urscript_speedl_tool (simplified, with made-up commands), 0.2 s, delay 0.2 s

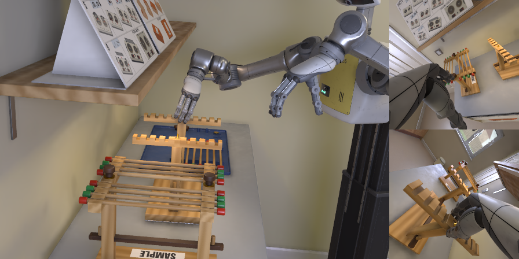R -10 476 1597, -34 94 -4, -1 -4 -100, 25, tips 15 32 137, 27 73 138, 8 73 141, -11 76 132. L 276 295 1111, 0 100 0, 96 0 28, 104, tips 9 10 133, 25 -112 135, 6 -113 135, -11 -113 131. Base. Camera 755, 2 31 95, 100 -6 0

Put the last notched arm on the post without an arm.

right: speedl(in_tool([-0.016, -0.009, -0.079, 0.00, 0.00, 0.00]), a=5)
right: rq_move(186)
right: set_thumb([0.000, 0.000, 0.000])
right: set_index([0.000, 0.006, 0.001])
right: set_middle([0.000, 0.008, 0.002])
right: set_ring([0.000, 0.008, 0.000])
left: speedl(in_tool([0.000, 0.000, 0.000, 0.00, 0.00, 0.00]), a=5)
left: rq_move(0)
left: set_thumb([0.000, 0.000, 0.000])
left: set_index([0.000, 0.000, 0.000])
left: set_middle([0.000, 0.000, 0.000])
left: set_ring([0.000, 0.000, 0.000])
set_base([0.000, 0.000, 0.00])
